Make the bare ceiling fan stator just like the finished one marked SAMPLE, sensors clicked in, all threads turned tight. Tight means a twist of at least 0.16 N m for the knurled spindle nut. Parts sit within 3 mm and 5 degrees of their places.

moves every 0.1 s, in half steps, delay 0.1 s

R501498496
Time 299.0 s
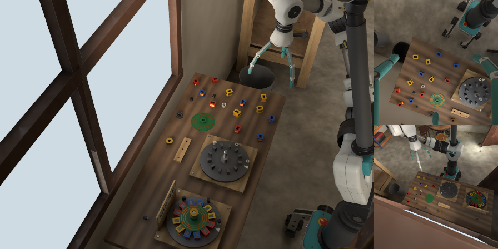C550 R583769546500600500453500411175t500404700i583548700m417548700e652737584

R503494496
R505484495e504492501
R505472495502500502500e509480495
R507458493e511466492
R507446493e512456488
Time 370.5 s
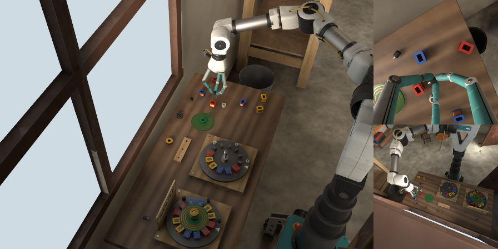C550 R530827577494600497596506526008t500488699i505503699m489507700e623731582

R545440361495388546500m509494497
R552464342499382550500t500507498i492496497m510493496
R553484332506382555500e608524522
R554494328509382560500e595526514
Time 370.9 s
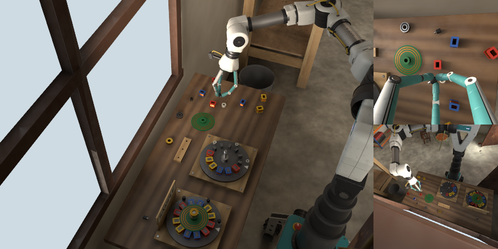C550 R535818557476596486562526574007t500489699i505503699m489507700e640732587

R554498324517386563500
R554500322521388566500
R554500322528392571500
R554502324532396573500
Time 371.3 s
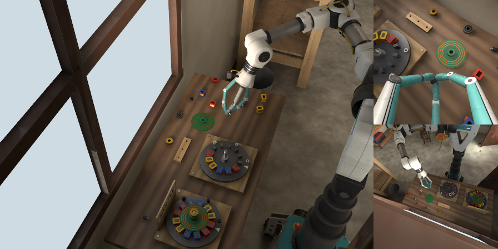C550 R542817531458587474500529596007t500489699i505503699m489507700e651736588

R554502326537402576500
R554504326541408579500
R550506336543416577500
R547510347542426571500
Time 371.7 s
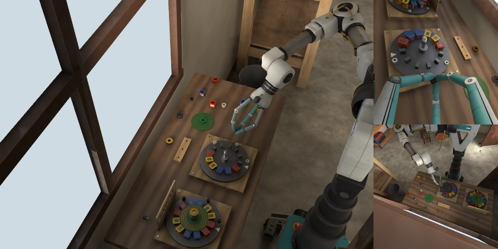C550 R548817508443574465451504587007t500489699i505503699m489507700e654740588

R539516370536442560500
R530522395529456549500
R519530428519474533500t500506498i494497498m508494497e497568490
R510534457t500505498i496497498m507494497e508562489
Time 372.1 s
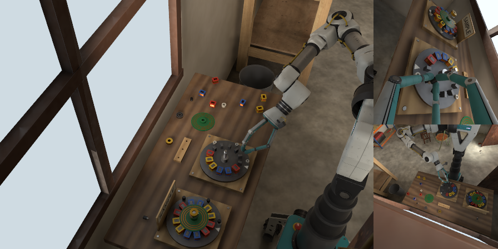C550 R554819486433561457429467563007t500489699i505503699m489507700e652749587

R505528479e513544492
R503516490502498502500e513522496
hold
hold
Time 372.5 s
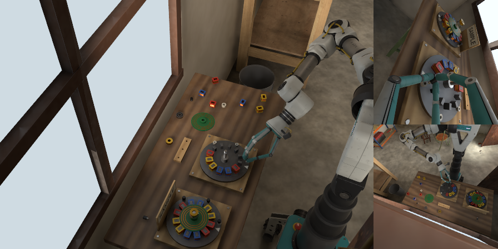C550 R555823481431557455429459557008t500489699i505503699m489507700e652757585

hold
hold
R502502498
R506504499e518504499
R506506499e520508499
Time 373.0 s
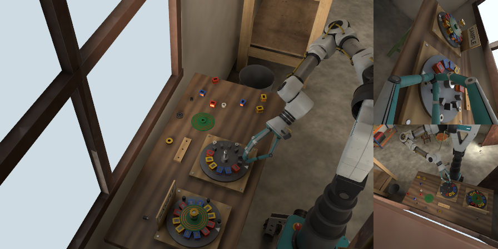C550 R556824481431557455429459557008t500489699i505503699m489507700e652758585

R504506499e521512497
R501506496e514510498
R499506496e508506497
R499506494e506504499
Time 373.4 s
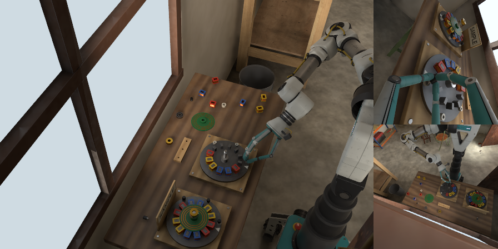C550 R556825481431557455429459557008t500489699i505503699m489507700e654760585

R499504496e504500501
Re506500501
hold
hold
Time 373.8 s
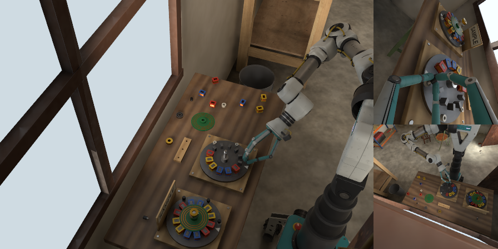C550 R556826481431557455429459557008t500489699i506503699m489507699e654760585

hold
R502502498
R506502501
R508502501
R510500503e524498502
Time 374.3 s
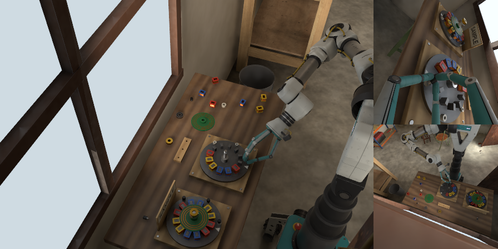C550 R556826481431557455429459557008t500489699i506503699m489507699e655760585

R510500503i494497498m508493497e526500500
R511500506t500506498i493497497m508492496e531502498
Rt500507498i492496497m509492496
R510502503
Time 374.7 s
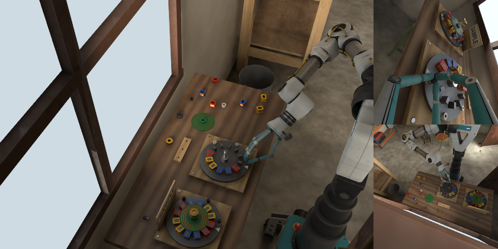C550 R557826482431557455429459557008t500489699i506503699m490507699e657761585

hold
hold
hold
R499500496t500505499i494497498m506495498
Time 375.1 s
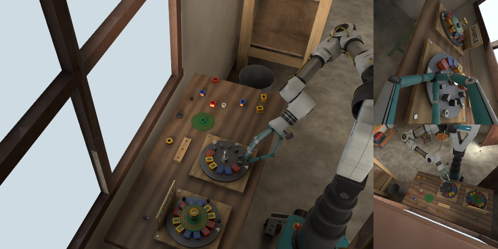C550 R558826483431557455429459557006t500489699i505503699m490506699e659761585

R497500493t500502499i498499499m502498499
Rt500499500i501500500m499500500
Rt500498500i501501500m499500500
Rt500498500i502501500m498501500
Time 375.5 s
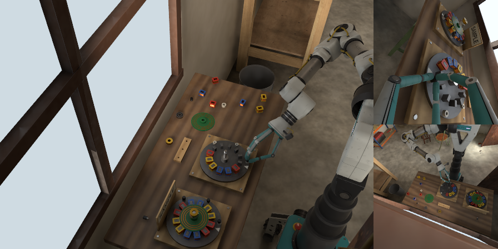C550 R558826483431557455429459557008t500488699i506503699m490507699e658761584

R497498495500500498500t500498500i502501500m498501500
R497488495501502494500t500495500i506504500m495502500
R497476495502504486500i509506500
R497472493507510469500i507504500m498501500
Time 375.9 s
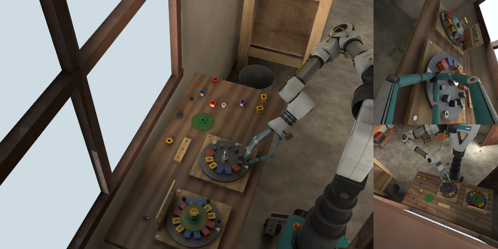C550 R557826483432558456428460557018t500483699i511506699m486509699e657761585

R493474491510518447500
R490478488518530422500
R486480488526538405500e272466456
R488480484535546398500e244458426
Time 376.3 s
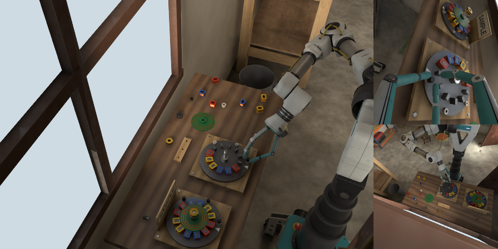C550 R557824483447577465426477563024t500482699i516509699m485509699e635758582

R488478484541548401500
R492480485541544415500
R494482487536536433500
R495486491524524457500
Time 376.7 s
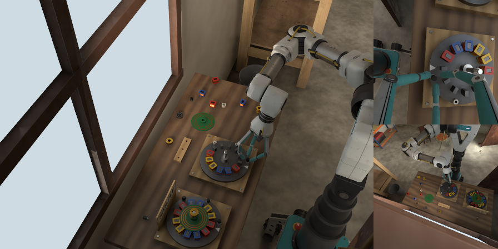C550 R557823482487599491437499578024t500482699i516509699m485509699e601752567

R495490495
R496494497
hold
hold
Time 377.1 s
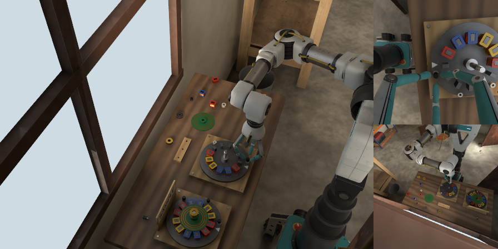C550 R557822482500600500443500582024t500482699i516509699m485509699e595751563

hold
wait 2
Rt500504500i497498500m504498500
R499500496
R499502496t500504500m504498500
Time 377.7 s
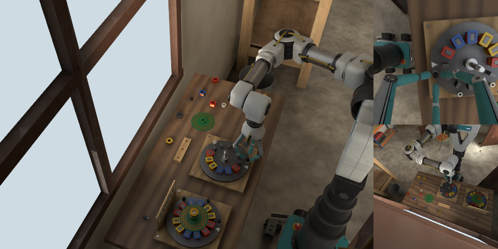C550 R557822482500600500443500582020t500484699i515508699m487508699e595751563

Rt500504500i497499500m504497500
R501502496t500504500i497499500
R500502498t500504500m504497500
R500504498t500504500i497498500m504498500
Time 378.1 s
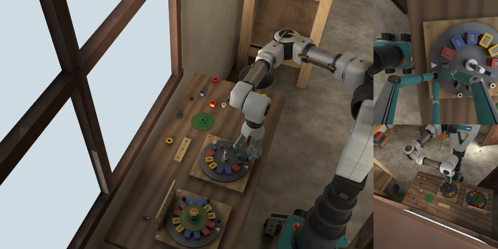C550 R557822482500600500443500582010t500489699i511507699m491505699e594751562

R500506498t500504500m504498500
R502510498t500504500i497498500m504498500
R502512498t500504500i497498500m504498500
R502514498t500504500i497498501m503498500
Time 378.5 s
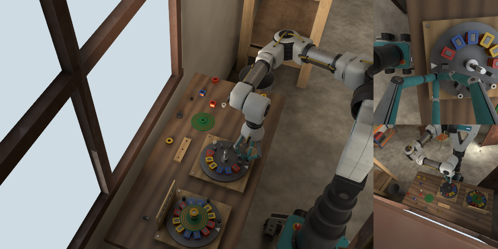C550 R557823482500600500443500582001t500494699i508505699m496503699e595752563

R501516496i497498501
R501520496i496498500
R499526496t500504499i496498498m503497499
R500528498t500509497i490494496m508494497
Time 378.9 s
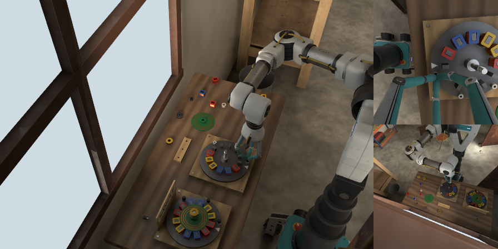C550 R557824482500600500443500582000t500495700i507504700m496504699e595752562

R498498498i490495496
hold
R498498498
hold
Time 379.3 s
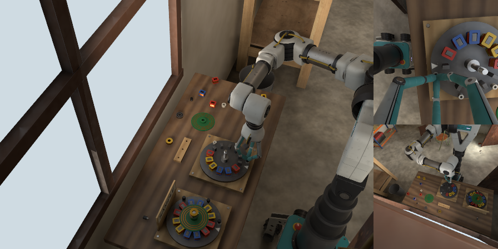C550 R557824482500600500443500582000t500495700i505503700m496504699e594752562

hold
R500500498
R500498498
R500482498
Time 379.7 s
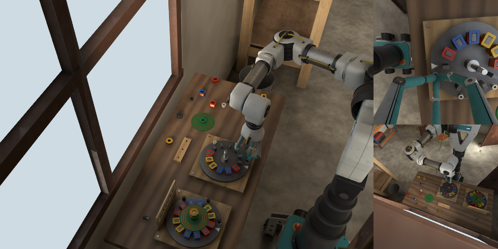C550 R557824482500600500443500582000t500495700i505503700m496504699e594752562

R500466498
R500462498t500508497i491495496m509493496
Rt500509496i489494495m511492495
Rt500510496i488493494m512492495
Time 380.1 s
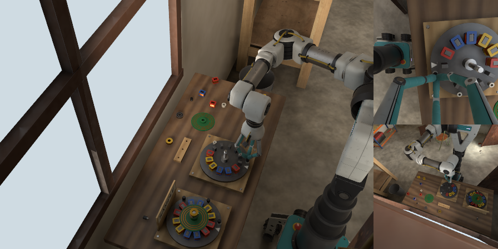C550 R557820482500600500443500582000t500496700i505503700m496504699e594750563

Rt500511496i487492494m513491494
Rt500512495i485491493m514490493
R503498496t500513495i484491493m516489493
R502496498t500510496i488493495m512492495
R497484508t500503498i494497497m505496497
R493470523502504500500t500489500i507504499m492503500
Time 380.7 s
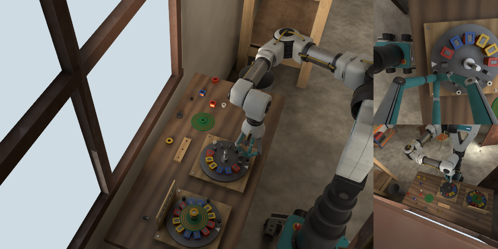C550 R557819482500600500443500582000t500496699i505503700m497504699e594749563

R479468560502510502500t500479500i516510500m482509500
R465478598502516502500t500480501i516510501m482510501
R455494631501522504500
R448508650501524504500i504502500
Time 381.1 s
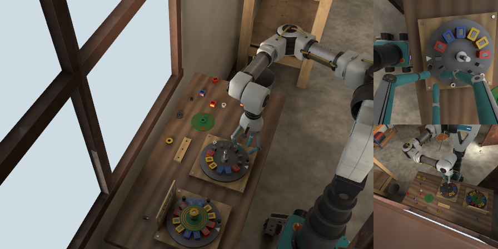C550 R554815489499600500446499584032t500477699i519511700m481511699e598747566

R446514658503526507500m499500500
R444518662503526507500
R444518662503526507500
R446520662501526506500
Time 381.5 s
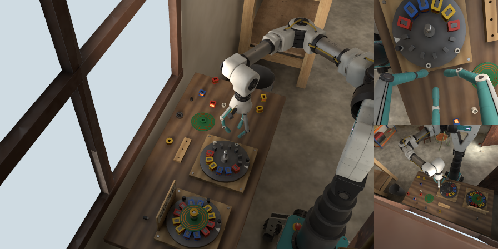C550 R546817513497600501458498591040t500474700i523513700m477513700e610746575

R446520662501528506500
R446520660503528507500
R449520652503526507500
R453520639503522505500
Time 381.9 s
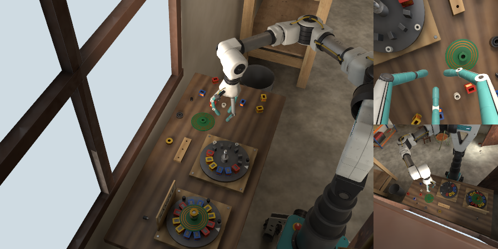C550 R537820537495600502471497596040t500474700i523513700m477513700e618746579

R460520619501518504500
R465520598501516504500
R475524573
R483526548
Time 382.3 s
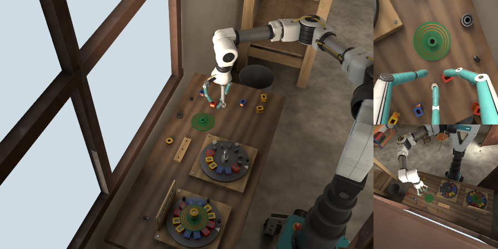C550 R529824559493600503483496598040t500474700i523513700m477513700e620747580

R490520527
hold
hold
hold
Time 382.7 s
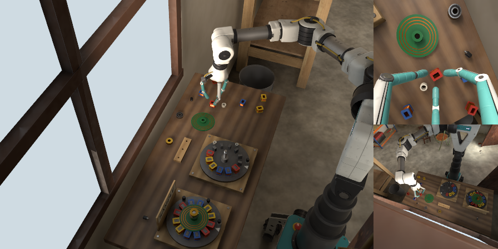C550 R527827564492600503484496599040t500474700i523513700m477513700e620748580

hold
R502512498
R504528499
R504538501
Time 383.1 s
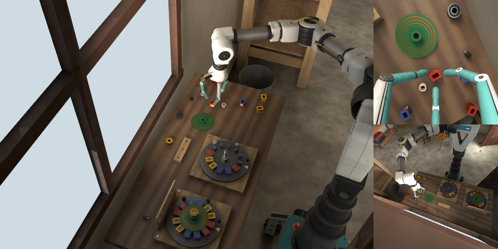C550 R527829564492600503484495599040t500474700i523513700m477513700e620749579

R502540498
R500526498
R501514496
hold
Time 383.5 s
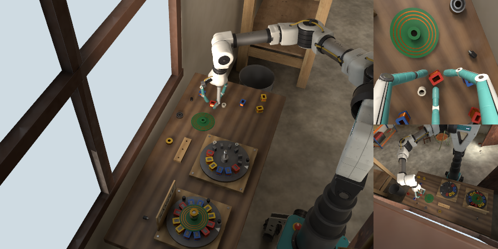C550 R527834564492600503484495599040t500474700i523513700m477513700e620751579

hold
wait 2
R502500498t500506500i496497500m504497500
R502500500500498502500
Rt500506500i496497500m504498500
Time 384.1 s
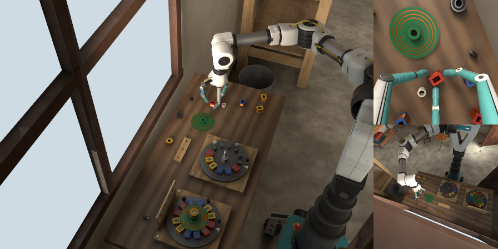C550 R527835564492600503484495599034t500477700i521512700m479512700e620752579

R500498498t500506500i495498500m505498500
R501498496500500500500t500506500i495498500m505498500
Rt500506500i495498500m504497500
Rt500504498i496497498m504497498
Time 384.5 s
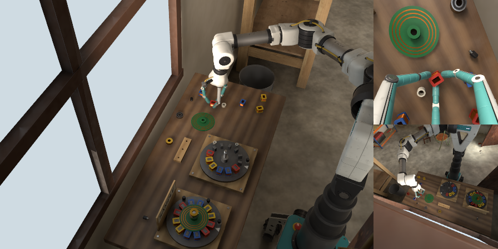C550 R527835565491600503484495599025t500483700i517510700m483510700e621752579

R500498498t500507497i491493496m510493496
Rt500509496i488491495m513492495
R500492498t500510497i488493496
R501470496
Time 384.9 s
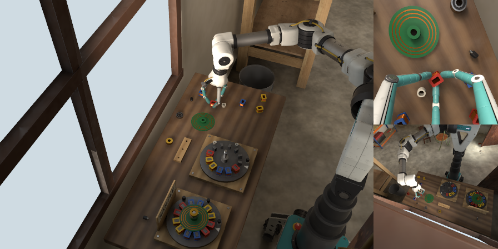C550 R527835565492600503484496599022t500484699i516509699m484510699e620752579

R501440490
R509408465i489493496
R518390430
R527404387e493460503
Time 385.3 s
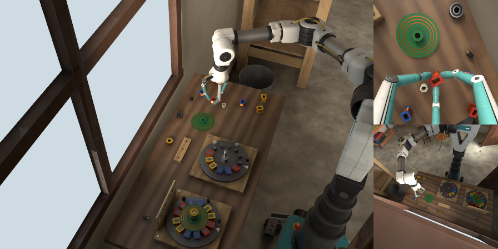C550 R528827562491600503484496599022t500484699i515509699m484510699e621749580

R536432352500502500500
R541462328
R545482317
R546492313
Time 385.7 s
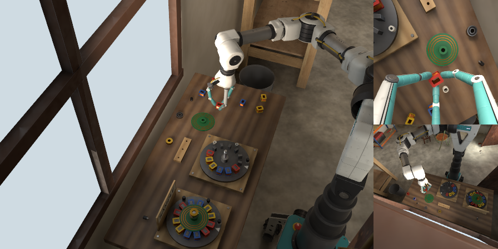C550 R534816538491600504485495599022t500484699i515509699m484510699e617744579

R548496313
R548498311498502498500
R548498313t500509497m511491495
R545500321
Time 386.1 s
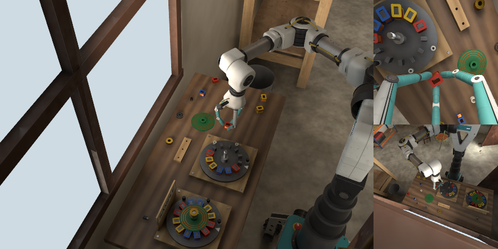C550 R540816513491600503485495599022t500484699i515509699m484510699e610745575

R541502334
R536508354
R530514377
R523526412
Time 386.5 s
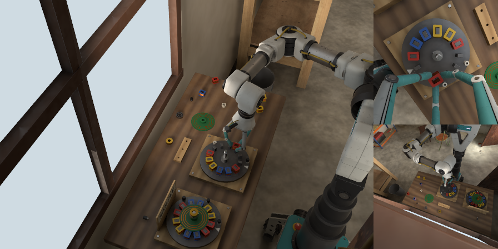C550 R546817488492600503486496599022t500484699i515509699m484509699e596748565

R516532444
R510526471
R504516486
hold
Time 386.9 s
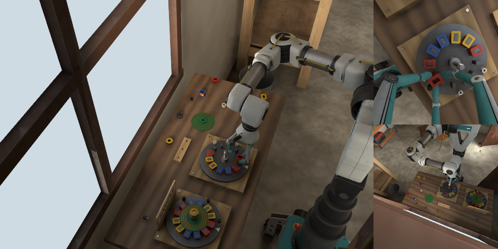C550 R549821480492600503486496599022t500484699i515509699m484509699e590752558

R501500496
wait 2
R503498496500504500500i490492496m511492496
R503500496500508502500
R505504497
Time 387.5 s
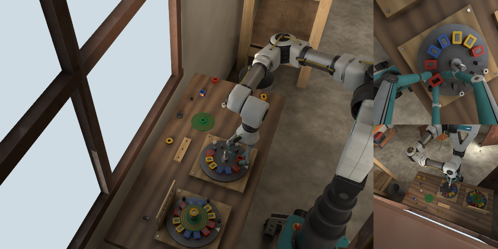C550 R549822479492600503486496599022t500484699i515509699m484509699e590752558

R503508496502506500500
R503512496
R501514496
R500514498
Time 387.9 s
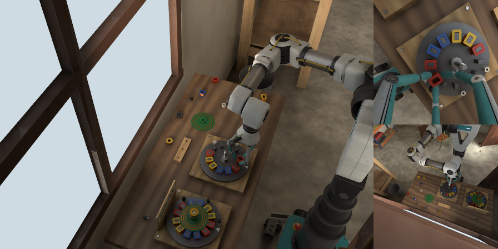C550 R549823479492600503489496599022t500483699i515508699m484509699e590753558

R502514498
R502514498
R500514498
R500514498
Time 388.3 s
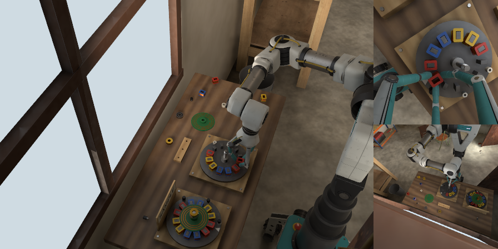C550 R549826479492600504490495599022t500483699i515508699m484509699e590754558

R500512498
hold
hold
hold
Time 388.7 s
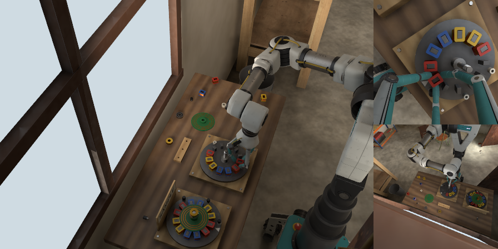C550 R549827479492600504490495599022t500483699i515508699m485509699e591755558

R500504498t500508497i491495497m508492497
Rt500503499i496498499m503497499
Rt500499500i501500500m499500500
Ri501501500m499501500
Rt500499500i502501500m498501500
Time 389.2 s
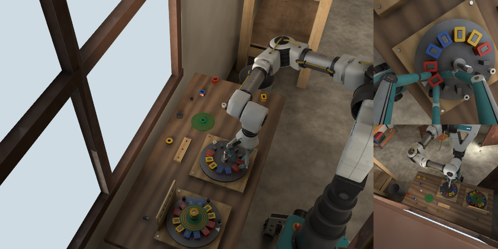C550 R549828479492600504490495599024t500481699i516509699m485510698e591755558

R502498498t500498500i502501500m497501500
R508482511500498502500i502501500m496501501
R516466531500494502500m495501501
R532460571500484500500
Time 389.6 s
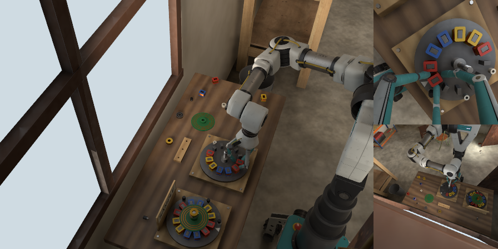C550 R549828480492600504489495599028t500479699i518510699m484511698e591755558

R548468614500472500500m500499500
R563482651500464498500t500510498m502499500
R570492670500460498500
R572498672500458498500t500499500i500501500m500501500
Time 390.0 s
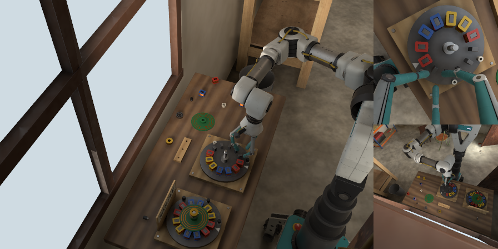C550 R556823497491600502476496597029t500479699i519510699m482511699e610750574

R572500672502458500500m499501500
R572500670502458500500i501501500
R570502668502458500500
R567502661502458500500m499500500
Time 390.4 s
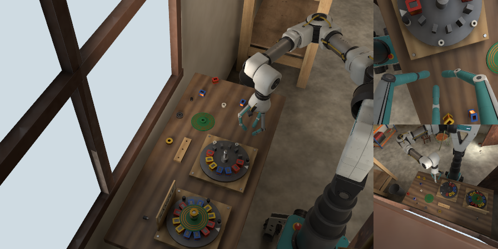C550 R566823524491600500455496589031t500478699i519511699m481511699e639746586

R563504651502462500500e663470516
R555506633502466500500
R546510612502474500500
R534516582502482498500
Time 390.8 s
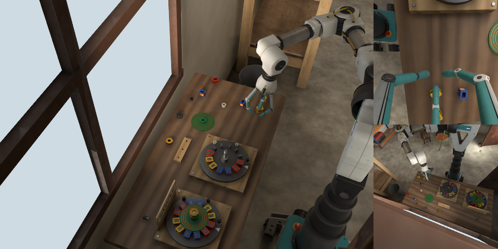C550 R575824546491600499439495579032t500478699i519511699m481511699e662742588

R524522556
R514518530
hold
hold
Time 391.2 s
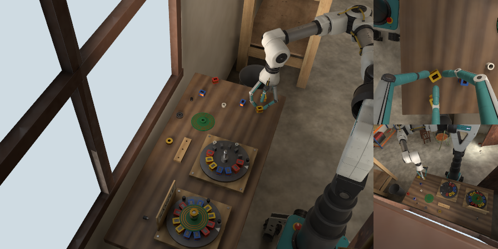C550 R579827556491600499434495575032t500478699i519511699m481511699e667742588

hold
hold
R501512496t500496500i503502500m497501500
R501526496498500500500
R501538496
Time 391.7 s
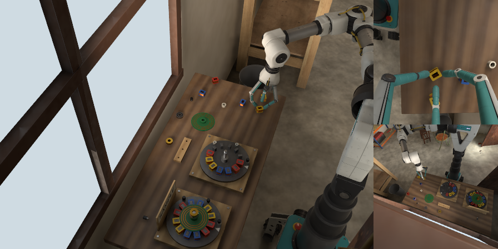C550 R579828556491600499434495575034t500477699i520512699m480512699e667742588

R500538498
R502528498
Rm500501500
hold
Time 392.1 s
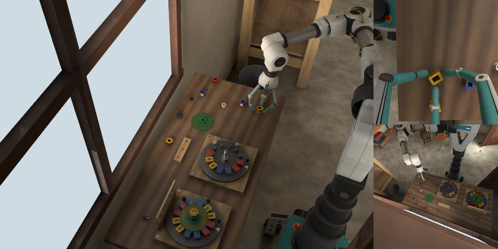C550 R579834556492600498434496575039t500474699i522513699m478512699e666744588

hold
hold
R500500498t500503500i498499500m501499500
R498500498500502500500t500505500i496498500m503498500
Rt500505500
